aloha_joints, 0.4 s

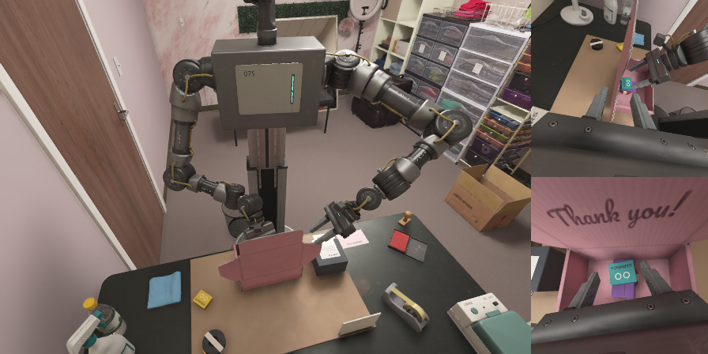R joints 15 20 -75 99 24 -56 -145, 422 -33 855, 60 26 -76, 38 -93 -2, 72. L joints 68 48 -107 109 -17 1 -123, 456 129 1012, 13 -75 -64, -99 -17 0, 40. Torso joints 934. Base. Camera 961 -57 1709, -76 3 -65, 6 100 -2
[1.185, 0.846, -1.867, 1.907, -0.302, 0.010, -2.150, 0.37, 0.259, 0.350, -1.310, 1.719, 0.417, -0.975, -2.535, 0.66, 0.934, 0.000, 0.000, 0.000]

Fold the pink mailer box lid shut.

[1.185, 0.846, -1.867, 1.904, -0.302, 0.012, -2.150, 0.37, 0.295, 0.605, -1.134, 1.838, -0.209, -0.537, -2.217, 0.54, 0.934, 0.000, 0.000, 0.000]
